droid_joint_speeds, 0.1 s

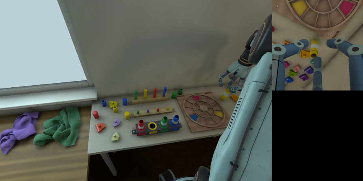R joints 63 33 81 10 62 -48, 254 -499 148, 0 1 -100, 94 -33 -1, 41, tips 0 -29 147, 25 14 147, -25 14 147. Torso joints 234. Base. Camera 44 173 661, 59 -32 -74, -47 -88 0

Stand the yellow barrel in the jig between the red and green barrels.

[0.13, 0.47, -0.68, -0.01, 0.22, -0.10, 0.71, 0.000, 0.000, 0.000, 0.000, 0.000, 0.000, 0.000, 0.000, 0.000, 0.000, 0.000, 0.000, 0.00]
